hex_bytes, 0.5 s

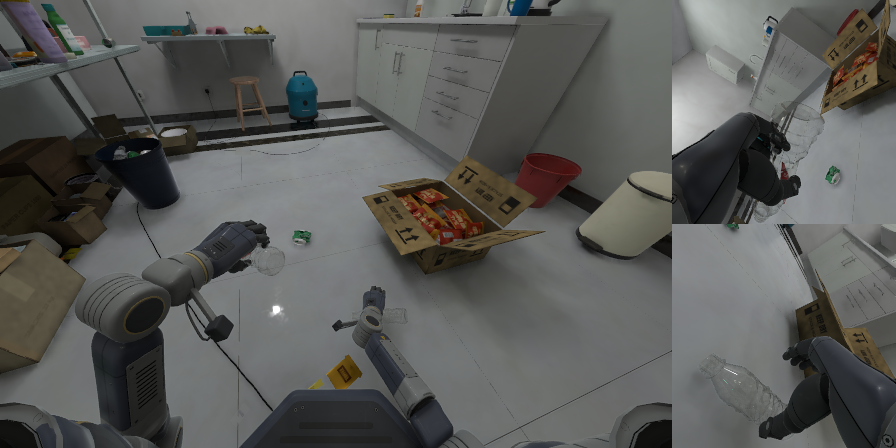R 146 793 408, 36 91 20, 0 -21 98, 89, tips 15 -5 124, 21 99 125, 4 99 125, -13 99 122, -28 99 105. L -178 378 324, 0 82 58, -57 47 -67, 37, tips 15 -20 124, 21 -70 125, 4 -74 125, -12 -74 121, -28 -90 109. Base. Head 0 42. Camera 892, 0 67 74, 100 0 0

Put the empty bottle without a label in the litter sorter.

88E7ABABA81581E7E211C800800800800800800800800800800800800800800800800800800800800800C4B7FD80080A8008017F47FE800806800800800800800800800800800800800
